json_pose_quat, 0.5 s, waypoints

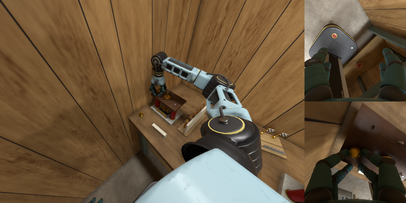R 477 -432 935, 0 0 -100, -87 -50 0, 22, tips 19 -19 131, 19 19 131, -19 14 131, -19 -13 131. L 239 171 709, 11 -37 -92, 67 -65 34, 112, tips 19 66 131, 19 -66 131, -19 -66 131, -19 66 131. Base. Head -42 45. Camera 112 -56 1374, 53 -47 -71, -67 -74 0
{"right": {"position": [0.477, -0.432, 0.935], "rotation": [0.002, -0.866, 0.500, 0.002], "gripper": 0.022, "thumb": [0.019, -0.019, 0.131], "index": [0.019, 0.019, 0.131], "middle": [-0.019, 0.014, 0.131], "ring": [-0.019, -0.013, 0.131]}, "left": {"position": [0.239, 0.171, 0.709], "rotation": [0.198, 0.909, 0.366, -0.020], "gripper": 0.112, "thumb": [0.019, 0.066, 0.131], "index": [0.019, -0.066, 0.131], "middle": [-0.019, -0.066, 0.131], "ring": [-0.019, 0.066, 0.131]}, "base": [0.000, 0.000, 0.000], "head": [-0.731, 0.784]}

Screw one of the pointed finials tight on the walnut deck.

{"right": {"position": [0.490, -0.429, 0.934], "rotation": [0.002, -0.652, 0.758, 0.000], "gripper": 0.003, "thumb": [0.019, -0.003, 0.125], "index": [0.019, -0.005, 0.121], "middle": [-0.019, -0.005, 0.121], "ring": [-0.019, 0.006, 0.121]}}
